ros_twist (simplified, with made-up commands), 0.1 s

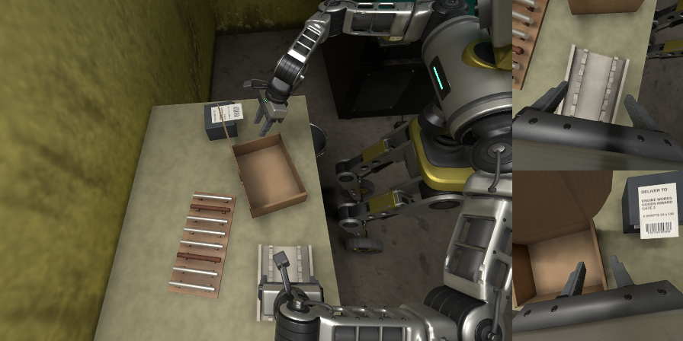R 541 8 128, 39 17 -90, 39 -92 0, 45. L 433 452 106, 2 -36 -93, -100 -8 1, 102. Base. Camera 462 485 723, 11 -47 -88, -99 -10 -7

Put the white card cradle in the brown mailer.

right_twist: {linear: {x: 0.014, y: 0.002, z: -0.061}, angular: {x: 0.00, y: 0.00, z: 0.00}}
right_gripper: {position: 0.045}
left_twist: {linear: {x: -0.001, y: -0.009, z: -0.077}, angular: {x: 0.00, y: 0.00, z: 0.00}}
left_gripper: {position: 0.102}
cmd_vel: {linear: {x: 0.000, y: 0.000}, angular: {z: 0.00}}
